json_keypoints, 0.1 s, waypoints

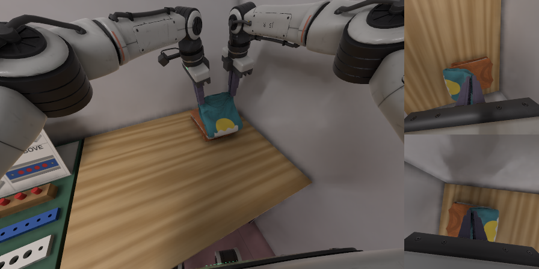R 676 -206 948, 20 -10 -97, -94 -30 -16, 6. L 630 -62 948, 22 -15 -96, 94 30 17, 6. Base. Head -7 46. Camera 150 -10 1244, 69 -8 -72, -12 -99 0
{"right": {"points": [651.2, -193.4, 1065.3, 687.9, -201.6, 950.6, 663.2, -209.6, 946.2]}, "left": {"points": [603.4, -43.7, 1063.2, 642.1, -57.8, 949.7, 617.5, -65.8, 945.3]}, "base": [0.0, 0.0, 0.000], "head": [-0.120, 0.800]}

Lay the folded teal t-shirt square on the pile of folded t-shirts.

{"right": {"points": [664.4, -189.3, 1044.7, 706.5, -195.3, 931.8, 682.9, -203.0, 926.2]}, "left": {"points": [617.0, -40.3, 1043.2, 661.3, -52.4, 931.6, 637.5, -60.1, 925.9]}, "base": [-0.1, -0.1, 0.000], "head": [-0.112, 0.797]}
